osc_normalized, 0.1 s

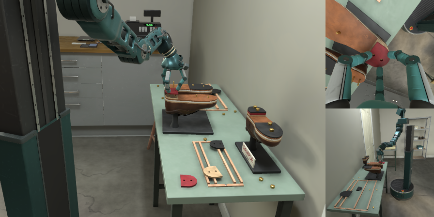R 158 584 209, 0 0 -100, -91 -41 0, 44, tips 0 -30 152, 26 15 153, -27 16 152. Base. Camera 496 -696 657, -26 89 -39, 95 29 3

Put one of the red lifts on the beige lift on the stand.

[0.001, 0.000, -0.025, 0.005, -0.012, 0.000, 0.60, 0.000, 0.000, 0.000, 0.000, 0.000, 0.000, 0.000, 0.000, 0.000, 0.000, 0.000, 0.000]
